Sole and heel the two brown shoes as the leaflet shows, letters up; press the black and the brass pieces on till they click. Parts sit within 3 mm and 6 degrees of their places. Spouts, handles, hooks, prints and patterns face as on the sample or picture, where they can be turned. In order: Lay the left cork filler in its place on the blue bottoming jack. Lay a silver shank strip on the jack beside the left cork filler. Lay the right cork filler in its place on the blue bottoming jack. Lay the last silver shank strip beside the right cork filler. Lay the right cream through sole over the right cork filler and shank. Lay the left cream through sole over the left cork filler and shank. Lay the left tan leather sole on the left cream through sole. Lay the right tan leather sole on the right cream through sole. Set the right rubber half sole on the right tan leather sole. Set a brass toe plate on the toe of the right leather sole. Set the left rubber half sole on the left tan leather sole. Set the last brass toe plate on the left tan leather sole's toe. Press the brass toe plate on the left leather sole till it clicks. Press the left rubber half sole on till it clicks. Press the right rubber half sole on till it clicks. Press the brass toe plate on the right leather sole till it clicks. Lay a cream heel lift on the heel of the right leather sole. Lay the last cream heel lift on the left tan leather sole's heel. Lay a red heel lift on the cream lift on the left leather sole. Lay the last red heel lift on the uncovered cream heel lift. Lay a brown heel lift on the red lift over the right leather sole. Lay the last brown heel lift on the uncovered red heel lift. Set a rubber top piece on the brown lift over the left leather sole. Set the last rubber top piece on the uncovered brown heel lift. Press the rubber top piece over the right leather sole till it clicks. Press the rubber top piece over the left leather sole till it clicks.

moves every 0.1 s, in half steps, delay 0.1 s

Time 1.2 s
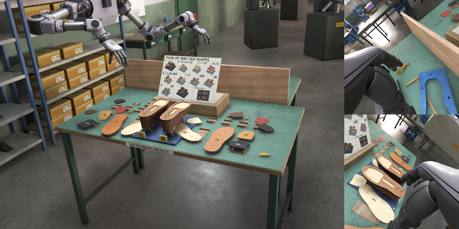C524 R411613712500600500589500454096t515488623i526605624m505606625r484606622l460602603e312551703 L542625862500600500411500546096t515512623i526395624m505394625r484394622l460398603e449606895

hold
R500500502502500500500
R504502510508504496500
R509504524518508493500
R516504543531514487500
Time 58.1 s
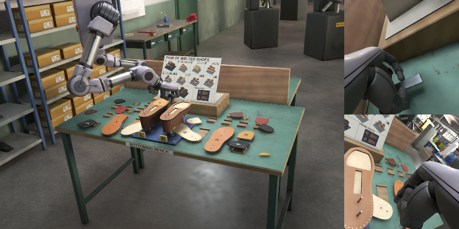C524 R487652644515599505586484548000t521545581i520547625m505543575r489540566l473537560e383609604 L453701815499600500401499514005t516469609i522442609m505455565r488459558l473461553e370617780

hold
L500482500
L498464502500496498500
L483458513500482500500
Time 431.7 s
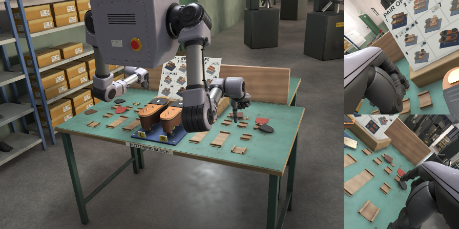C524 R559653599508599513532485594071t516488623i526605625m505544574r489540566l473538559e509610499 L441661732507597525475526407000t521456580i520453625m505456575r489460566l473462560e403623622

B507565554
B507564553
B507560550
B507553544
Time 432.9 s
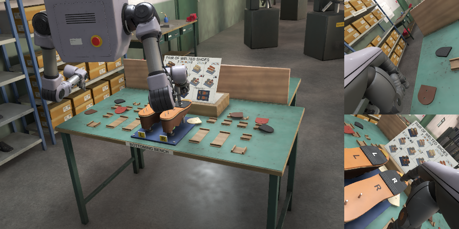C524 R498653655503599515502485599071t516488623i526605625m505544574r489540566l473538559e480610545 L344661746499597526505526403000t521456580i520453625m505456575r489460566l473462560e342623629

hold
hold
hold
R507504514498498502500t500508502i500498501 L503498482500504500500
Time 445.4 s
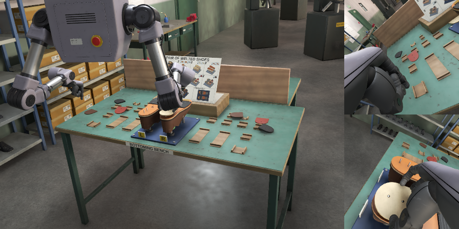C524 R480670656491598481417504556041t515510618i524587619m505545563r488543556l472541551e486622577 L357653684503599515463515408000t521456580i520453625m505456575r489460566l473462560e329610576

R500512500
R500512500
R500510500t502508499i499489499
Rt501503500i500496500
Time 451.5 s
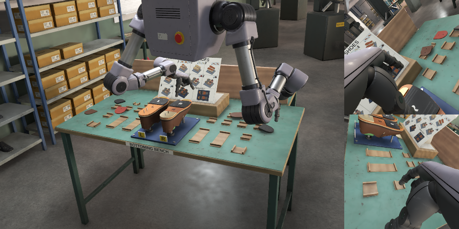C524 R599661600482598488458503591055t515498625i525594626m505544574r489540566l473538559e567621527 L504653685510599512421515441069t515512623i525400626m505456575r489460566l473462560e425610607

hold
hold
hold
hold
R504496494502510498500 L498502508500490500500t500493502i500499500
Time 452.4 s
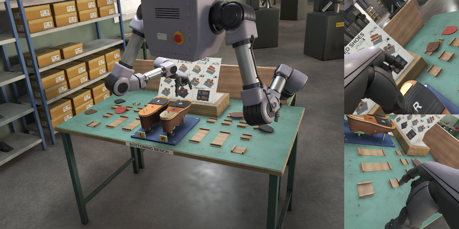C524 R601659599484598494471501596055t515498625i525594626m505544574r489540566l473538559e567618518 L502654689508599512430514430059t515504625i525404626m505456575r489460566l473462560e427612607

R519484471513560485500 L482516553496444502500t500497499i500502500
R519482471513562483500 L477516557496440504500t500499500i500502500
R517482473511560482500 L477514559496438504500t500498500i500501500
R517484475509556484500 L479516559498438502500
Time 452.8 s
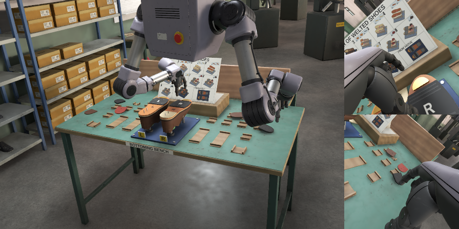C524 R606656593494600508513493599055t515498625i525594626m505544574r489540566l473538559e560609500 L498657700503599510463510408054t515501624i525408625m505456575r489460566l473462560e437617610

R515488479505550484500 L479516559498438502500
R513492483503540486500 L479516559496436502500
R509494488500528490500 L477518561496438500500t500501500i500499500
R506496494500516496500 L479526559496438500500t500505500i501496500
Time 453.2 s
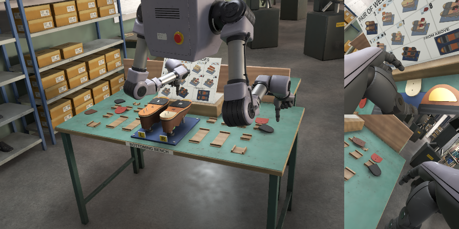C524 R610653588509599512548485586055t515498625i525594626m505544574r489540566l473538559e541609501 L493661714498600507513507401052t515499624i525408625m505456575r489460566l473462560e449623623

R500500498 L477534559496438500500t500506500i501495500
L479546559496440500500
L477560557496440498500i500498500
L478576555498442498500
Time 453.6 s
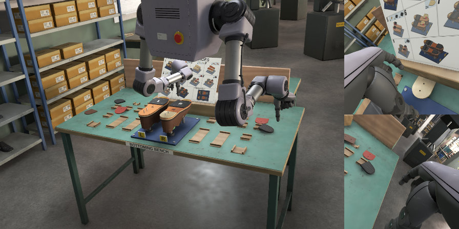C524 R610653588510599512552485584055t515498625i525594626m505544574r489540566l473538559e539609501 L488668725497600503551504414060t515505624i525403625m505456575r489460566l473462560e456624635

R502500500 L480586551498446498500
L484584539498458498500
L489576528500470498500
L493562516500480500500
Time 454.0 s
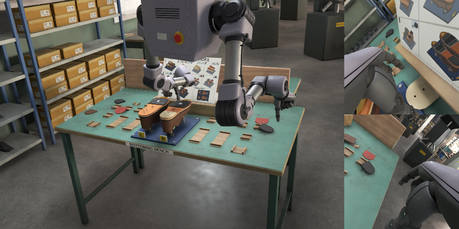C524 R610653588511599512552485584055t515498625i525594626m505544574r489540566l473538559e539609501 L484686736499600500580501440061t515505624i525402625m505456575r489460566l473462560e467622649

L496544510500488500500
L498522506500494500500
hold
hold
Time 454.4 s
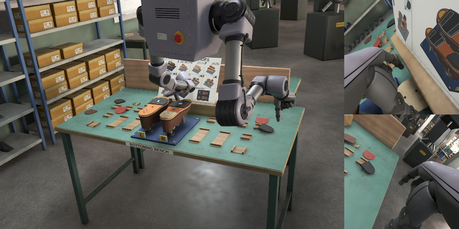C524 R610653588511599512552485584055t515498625i525594626m505544574r489540566l473538559e539609501 L483696739499600499586500449061t515505624i525402625m505456575r489460566l473462560e473620655

L500500500
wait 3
R498500502 L498500502
hold
hold
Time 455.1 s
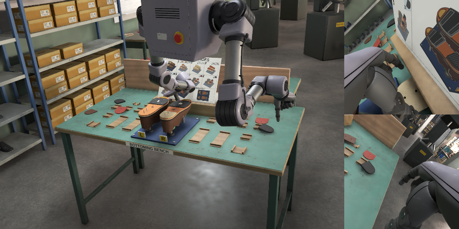C524 R610653588510599511552485584055t515498625i525594626m505544574r489540566l473538559e539610502 L483696739499600499586500449061t515505624i525402625m505456575r489460566l473462560e473620655

hold
L500514498
L498528496498500498500
L498538494
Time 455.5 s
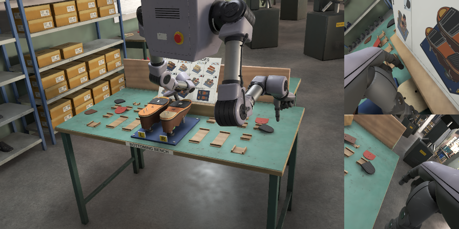C524 R610653588510599511552485584055t515498625i525594626m505544574r489540566l473538559e539610502 L483697739499600499586500449061t515505624i525402625m505456575r489460566l473462560e474620656

L498542496
L500538498
L500528500
L500514500
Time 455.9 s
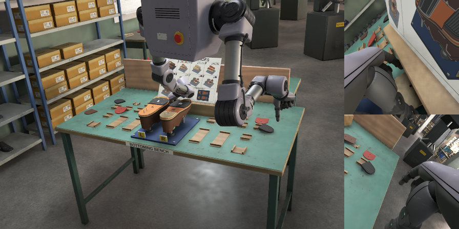C524 R610653588511599511552485584055t515498625i525594626m505544574r489540566l473538559e539610502 L482705738500600498586499449061t515505624i525402625m505456575r489460566l473462560e477619658

hold
hold
Lt500498500i500503500
Lt500494500i500506500
hold
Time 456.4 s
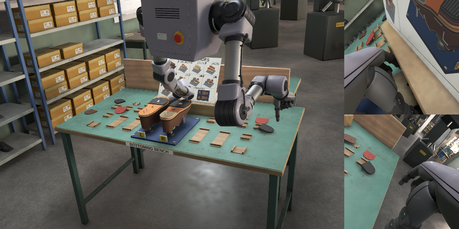C524 R610653588510599511552485584055t515498625i525594626m505544574r489540566l473538559e539610502 L482707738500600498586499449059t515504624i525404625m505456575r489460566l473462560e479619659

Lt500495500i500506500
Lt500494500i500506500
Lt500496501i500504501m500500499
Lt500494501i500505501m500500497r500500498l500500498
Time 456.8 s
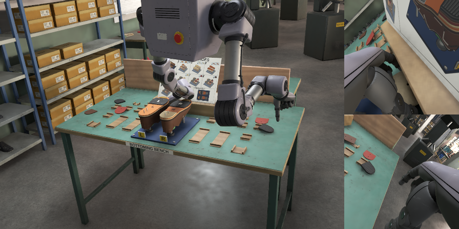C524 R610653588510599511552485584055t515498625i525594626m505544574r489540566l473538559e539610502 L482707738500600498586499449052t515500624i525409625m505456575r489460566l473462560e479619659

L500494500r500500497
L500488500t501493500i500506500m500500497l500500497
L506484498m500500497r500500497
L512484495
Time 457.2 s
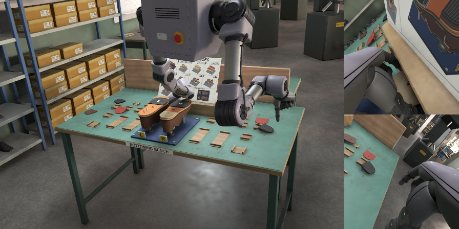C524 R610653588510599511552485584055t515498625i525594626m505544574r489540566l473538559e539610502 L482705738500600498586499449051t515499624i525409626m505456571r489460563l473462557e477619657

L523486489m500500497r500499498l500499498
L531488485
L539490482
L539488480
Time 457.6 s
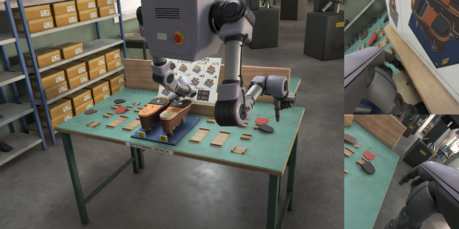C524 R610653588510599511552485584055t515498625i525594626m505544574r489540566l473538559e539610502 L488702735500600498586499449051t515499624i525409625m505456568r489459561l473461555e479620654

L531480485
L518472491
L506470496
L502474498
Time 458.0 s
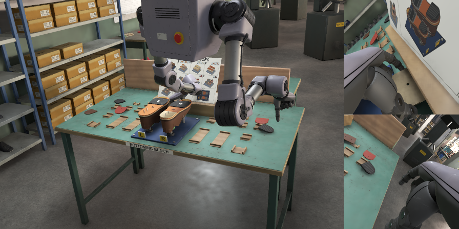C524 R610653588510599511552485584055t515498625i525594626m505544574r489540566l473538559e539610502 L493698732500600499586499449051t515499624i525409625m505456568r489459561l473461555e480621652

L500484500
L500494500
hold
hold
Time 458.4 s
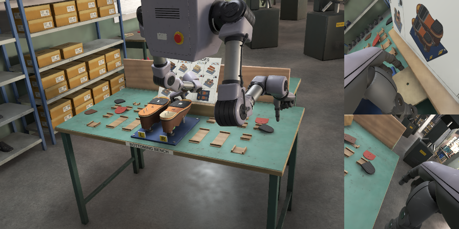C524 R610653588510599511552485584055t515498625i525594626m505544574r489540566l473538559e539610502 L494695732500600498586499449051t515499624i525409625m505456568r488459561l473461555e479622650

L504488490
L507472476
L507454466
L502436462
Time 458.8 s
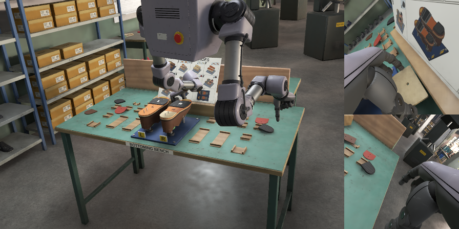C524 R610653588510599511552485584055t515498625i525594626m505544574r489540566l473538559e539610502 L495691729500600498586499449051t515499624i525409625m505456568r488459561l473461555e477623646

L492416464500500498500
L480406463502500498500
L462408454
L449424442504498498500
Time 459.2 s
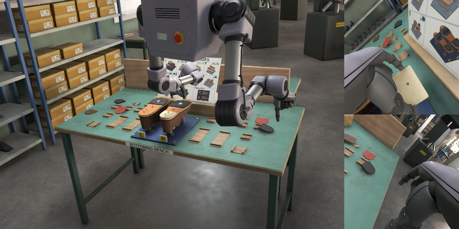C524 R610653588510599512552485584055t515498625i525594626m505544574r489540566l473538559e539610502 L493675722501600500586499449051t515499624i525409625m505456568r488459561l473461555e471625639

L437448429506498498500
L429468421506500498500
L426482417506500498500
L424490415506500498500
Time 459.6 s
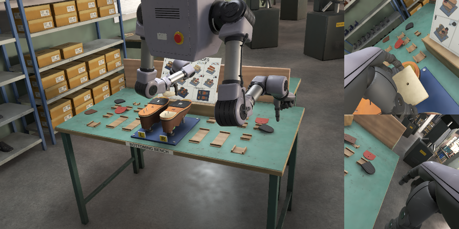C524 R610653588510599512552485584055t515498625i525594626m505544574r489540566l473538559e539610502 L480662707503600504586500449051t515499624i525409625m505456568r488459561l473461555e455624625

L424494413506500498500
L424494413506500496500
L426494417506498496500
L427496419506498498500
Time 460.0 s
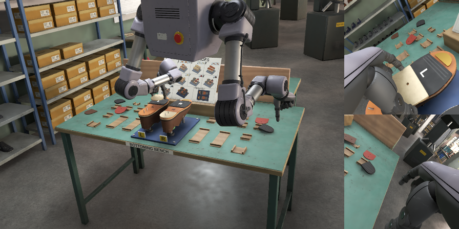C524 R610653588510599511552485584055t515498625i525594626m505544574r489540566l473538559e539610502 L462660687505599510586500449051t515499624i525409625m505456568r488459561l473461555e430611602

L433504425504500498500
L447512440504500498500
L468524465
L489532485
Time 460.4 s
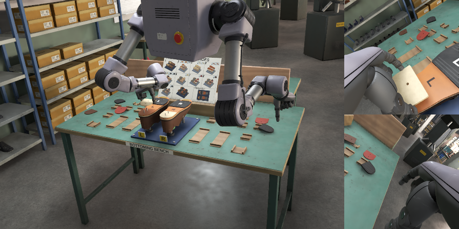C524 R610653588510599511552485584055t515498625i525594626m505544574r489540566l473538559e539610502 L450661673506599513586501450051t515499624i525409625m505456568r488459561l473461555e419599591

L498524498
hold
hold
hold
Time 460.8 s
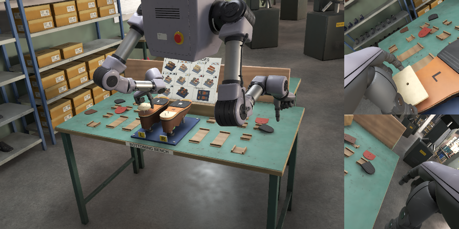C524 R610653588510599511552485584055t515498625i525594626m505544574r489540566l473538559e539610502 L448666671506599514587501450051t515499624i525409625m505456568r489459561l473461555e419598589

L502504500496500502500
L504510500494498506500
L504512500494498508500
L502512500494500506500
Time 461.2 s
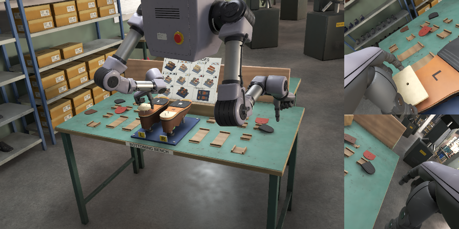C524 R610653588510599511552485584055t515498625i525594626m505544574r489540566l473538559e539610502 L448666671505599511587502450051t515499624i525409625m505456568r488459561l473461555e421600589

L500510500496500504500
L500508502
L502504500
hold
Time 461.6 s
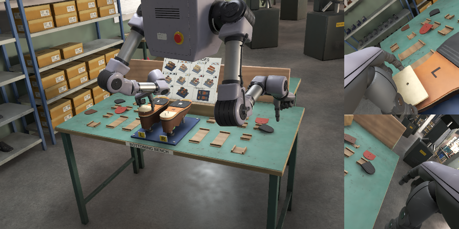C524 R610653588511599511552485584055t515498625i525594626m505544574r489540566l473538559e539610502 L449669671502600508587503451051t515499624i525409625m505456568r488459561l473461555e423602590

hold
L502500502
L500500502
L498500502
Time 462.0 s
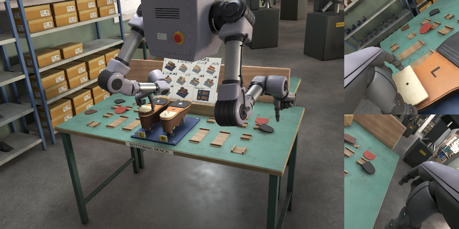C524 R610653588510599511552485584055t515498625i525594626m505544574r489540566l473538559e539610502 L449669671501600508587503451051t515498624i525409625m505456568r488459561l473461555e424603590

hold
L498500500
hold
L498502498
L500502498
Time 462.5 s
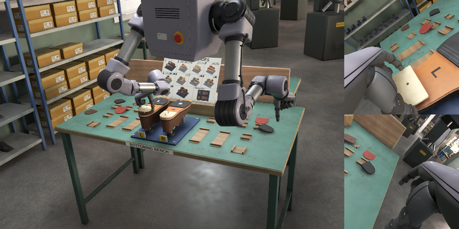C524 R610653588510599511552485584055t515498625i525594626m505544574r489540566l473538559e539610502 L449669671502600508587503450051t515499624i525409625m505456568r488459561l473461555e423602591

L502500498
hold
L502500500
L500502500
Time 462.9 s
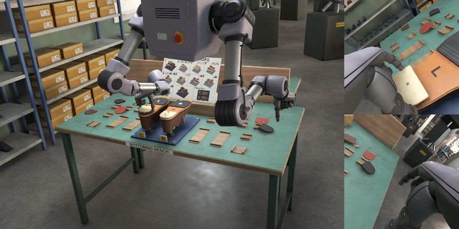C524 R610653588510599511552485584055t515498625i525594626m505544574r489540566l473538559e539610502 L449669671502600508587503450051t515499624i525409625m505456568r489459561l473461555e423602590

L500502502
hold
L500500500
hold
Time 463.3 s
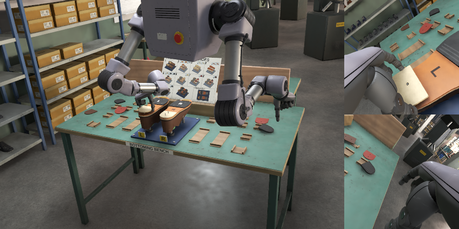C524 R610653588510599511552485584055t515498625i525594626m505544574r489540566l473538559e539610502 L449669671502600508587503450051t515499624i525409625m505456568r488459561l473461555e423603590

hold
L500506500
L500510500
L500512500
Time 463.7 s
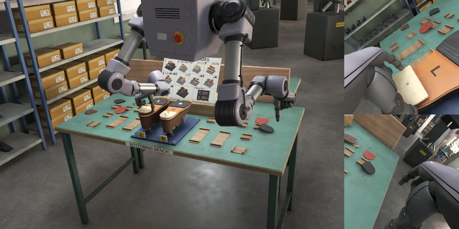C524 R610653588510599511552485584055t515498625i525594626m505544574r489540566l473538559e539610502 L449670671501600508587503450051t515499624i525409625m505456568r488459561l473461555e424603590

L500510500t501496501i499505501r500500499l500500499
Lt501499500i500502500l500500499
Lt500501500i500499500r500500501l500500501
Lr500500501l500500501
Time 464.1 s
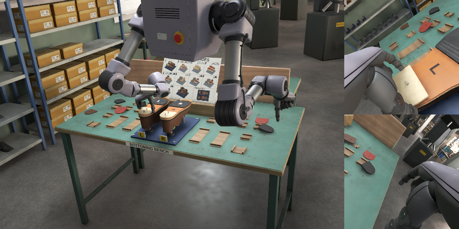C524 R610653588510599511552485584055t515498625i525594626m505544574r489540566l473538559e539610502 L449672671501600508587503450052t515499624i525408626m505456568r488459560l473461554e424603590

Lt500501500i500499500
Li500499500
Lt500503500i500497500
Lt500506500i501494500m500500502r500500501l500500501
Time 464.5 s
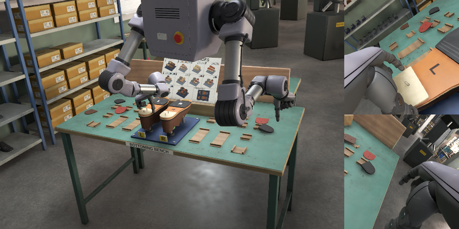C524 R610653588510599511552485584055t515498625i525594626m505544574r489540566l473538559e539610502 L449672671502600508587503450054t515501624i525407625m505456568r489459561l473461555e424603590

Lt500504500i501496500m500500504r500501503l500501503
Lm500500505r500501504
L500498500m500500504l500501503
L500488500r500500502
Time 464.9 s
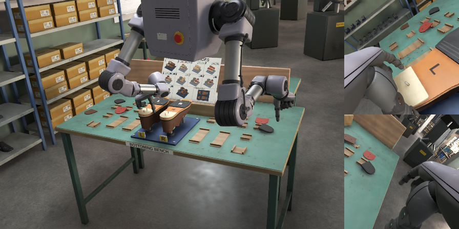C524 R610653588510599511552485584055t515498625i525594626m505544574r489540566l473538559e539610502 L449672671502600508587503450061t515505624i525402625m505456572r489460564l473462558e424603590

L498478498
L494464492m500500501r500500501
L493454486
L493458484
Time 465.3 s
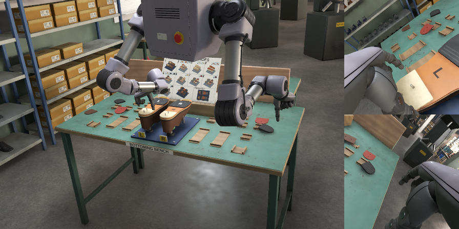C524 R610653588510599512552485584055t515498625i525594626m505544574r489540566l473538559e539610502 L448666670502600508587503450061t515505624i525402625m505456574r489460566l473463559e422601590

L493466486
L496480492
L498492498
hold
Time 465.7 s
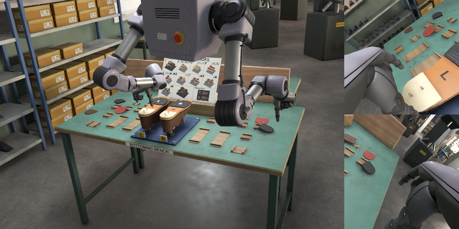C524 R610653588510599511552485584055t515498625i525594626m505544574r489540566l473538559e539610502 L447660668502600508587503450061t515505624i525402625m505456574r489460566l473463559e420597587

hold
B501501501
B507505510
B519513527
B531523545
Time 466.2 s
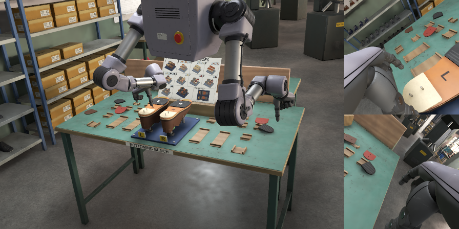C524 R610653590510599511551485585055t515498625i525594626m505544574r489540566l473538559e540610504 L446660668501600508587503451061t515505624i525402625m505456574r489460566l473463559e420597587

B539529557
B542531561
B540530559
B534525549
